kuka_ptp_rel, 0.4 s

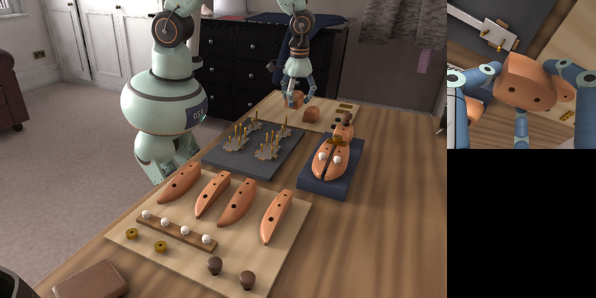R joints -12 22 118 -2 32 -76, 404 90 129, 1 1 -100, 1 100 1, 59, tips 0 -35 146, 34 19 146, -33 19 146. Torso joints 281. Base. Camera 698 -959 538, -42 76 -49, 88 48 0

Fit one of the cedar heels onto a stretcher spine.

PTP_REL {A1 7.61, A2 -1.14, A3 2.91, A4 2.64, A5 -2.02, A6 -9.32}
GRIP(44.0)
